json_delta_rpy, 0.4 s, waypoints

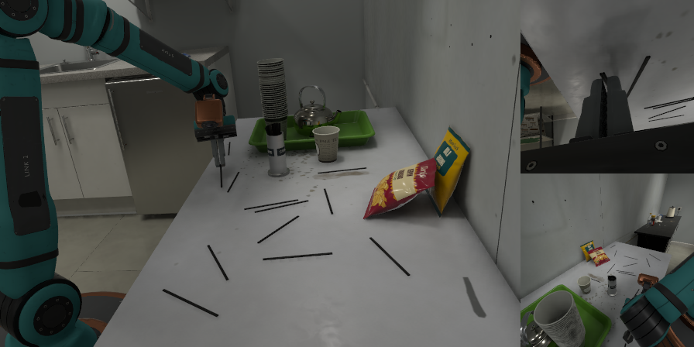R 248 481 34, 33 -52 -79, 86 51 2, 3. Camera 857 -414 431, -44 81 -38, 89 44 -11

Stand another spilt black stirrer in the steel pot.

{"arm": {"position": {"x": 47.7, "y": 8.5, "z": 69.4}, "rotation": {"roll": 18.1, "pitch": 7.6, "yaw": -2.4}, "grip": 0.00}}
